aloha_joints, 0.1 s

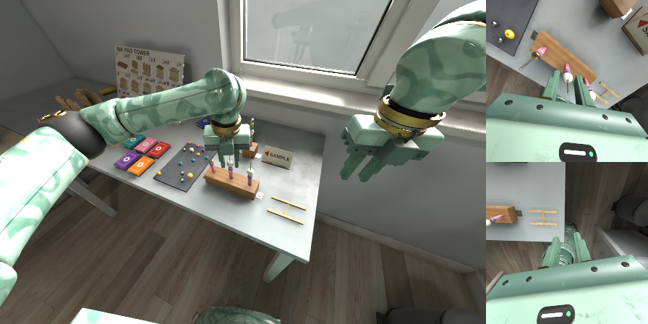R joints 136 47 -108 121 -100 102 -142, 439 -188 212, 0 1 -100, 0 -100 -1, 26. L joints 95 27 -77 101 126 -124 126, 513 94 120, 1 0 -100, 17 -98 0, 29. Torso joints 205. Base. Camera 205 11 476, 66 9 -74, 14 -99 0
[1.659, 0.468, -1.341, 1.764, 2.202, -2.168, 2.198, 0.26, 2.378, 0.813, -1.882, 2.107, -1.743, 1.772, -2.474, 0.24, 0.205, 0.000, 0.000, 0.000]

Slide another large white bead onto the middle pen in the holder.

[1.682, 0.468, -1.345, 1.765, 2.227, -2.173, 2.206, 0.31, 2.379, 0.813, -1.882, 2.108, -1.743, 1.772, -2.474, 0.24, 0.205, 0.000, 0.000, 0.000]
